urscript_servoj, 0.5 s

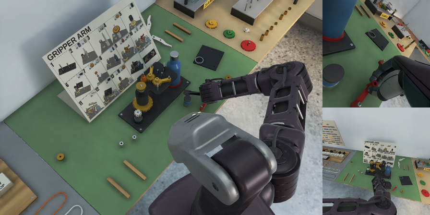R joints 69 57 -113 92 30 -62 118, 480 -356 32, 0 0 -100, 65 -76 0, 7, tips 13 30 104, 20 48 105, 5 49 105, -9 34 50, -18 34 45. Torso joints 711. Base. Camera -8 121 1022, 46 -26 -85, -49 -87 0
servoj([1.1998, 0.9861, -1.9680, 1.6036, 0.5267, -1.0737, 2.0645])
rq_move(234)
set_thumb([0.013, 0.030, 0.104])
set_index([0.020, 0.048, 0.105])
set_middle([0.005, 0.049, 0.105])
set_ring([-0.009, 0.034, 0.050])
set_little([-0.018, 0.034, 0.045])
set_torso([0.711])
set_base([0.000, 0.000, 0.0000])

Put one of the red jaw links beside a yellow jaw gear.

servoj([1.4603, 1.1450, -1.9685, 1.8626, 0.6711, -1.2274, 1.8872])
rq_move(255)
set_thumb([0.014, 0.040, 0.101])
set_index([0.019, 0.042, 0.104])
set_middle([0.005, 0.045, 0.104])
set_ring([-0.008, 0.035, 0.048])
set_little([-0.018, 0.035, 0.043])
set_torso([0.709])
set_base([0.000, 0.000, 0.0001])
